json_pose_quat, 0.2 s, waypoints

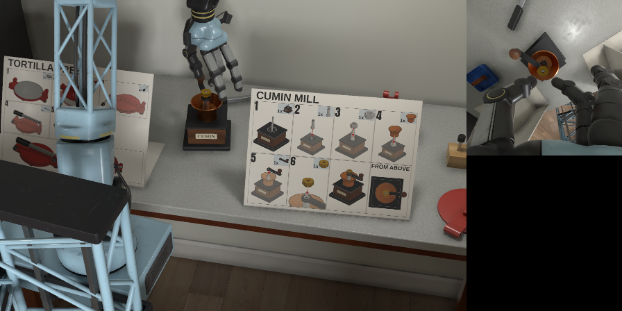R 695 -2 215, 1 0 -100, -45 -89 0, 28, tips 0 -26 175, 30 95 176, 0 24 178, -30 98 175. Camera -782 -582 1237, 73 25 -63, 32 -95 0
{"arm": {"position": [0.695, -0.002, 0.215], "rotation": [0.001, -0.973, 0.231, -0.004], "gripper": 0.028, "thumb": [0.000, -0.026, 0.175], "index": [0.030, 0.095, 0.176], "middle": [0.000, 0.024, 0.178], "ring": [-0.030, 0.098, 0.175]}}

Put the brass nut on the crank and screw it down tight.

{"arm": {"position": [0.668, -0.004, 0.258], "rotation": [0.000, -0.973, 0.231, -0.002], "gripper": 0.049, "thumb": [0.000, -0.039, 0.176], "index": [0.030, 0.115, 0.165], "middle": [0.000, 0.036, 0.178], "ring": [-0.030, 0.115, 0.165]}}
